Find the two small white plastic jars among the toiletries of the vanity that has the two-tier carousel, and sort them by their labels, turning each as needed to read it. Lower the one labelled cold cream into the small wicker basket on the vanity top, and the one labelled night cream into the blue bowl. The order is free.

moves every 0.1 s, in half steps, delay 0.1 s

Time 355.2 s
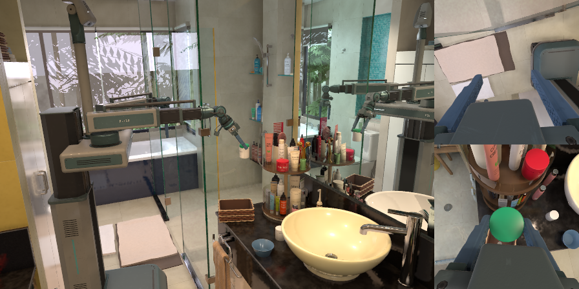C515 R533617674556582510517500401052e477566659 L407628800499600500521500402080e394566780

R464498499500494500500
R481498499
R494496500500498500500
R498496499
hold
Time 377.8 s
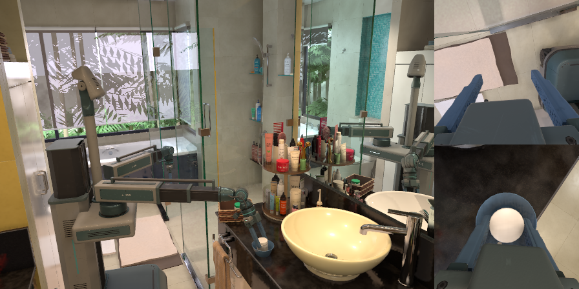C515 R548709581537588472438501421050e499654602 L407717800499600500521500402080e394654780

R500500500501500503509
hold
hold
R497496501
R495492502498500495500
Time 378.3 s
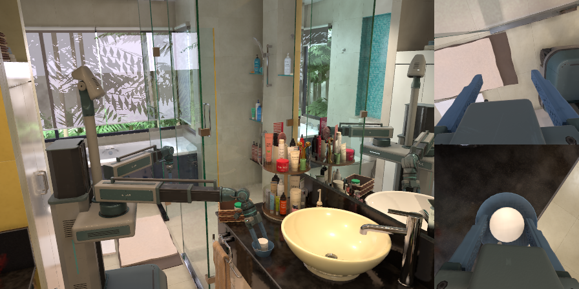C515 R548710581535589472438500421059e501654601 L407717800499600500521500402080e394654780

R491486505495500491500
R482480512490500487500
R473474519487500484500
R458472529487500484500
R448476537489500485521
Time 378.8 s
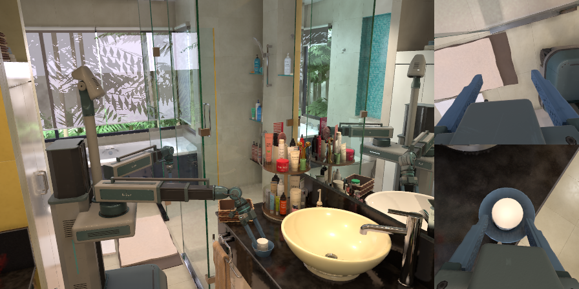C515 R544706584544583465438500421059e493654607 L407717800499600500521500402080e394654780

R449480540492500488500
R456484534495500491500
R470488522496500494500
R479490515497500497500
R489494506
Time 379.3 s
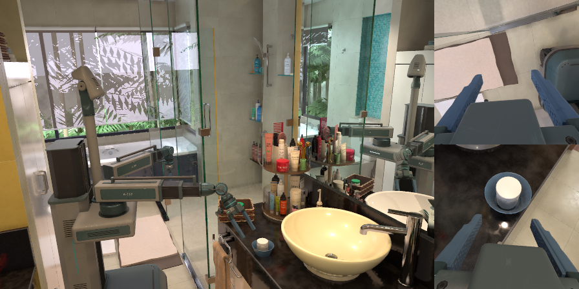C515 R532702593551576460438501421080e476654617 L407717800499600500521500402080e394654780

hold
hold
hold
hold
hold
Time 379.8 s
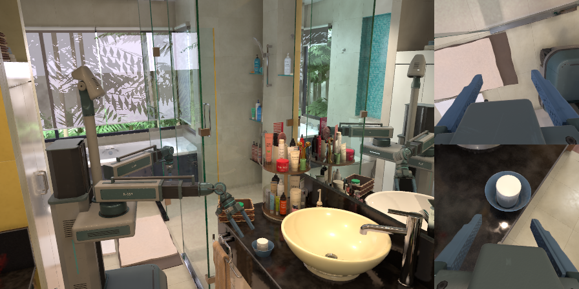C515 R532701594552576460438501421080e474654618 L407717800499600500521500402080e394654780

hold
hold
hold
hold
hold
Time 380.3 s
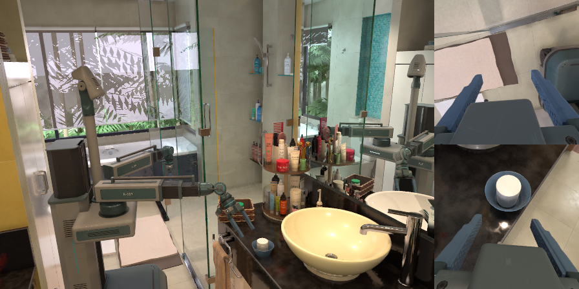C515 R532701594552576460438501421080e474654618 L407717800499600500521500402080e394654780

done
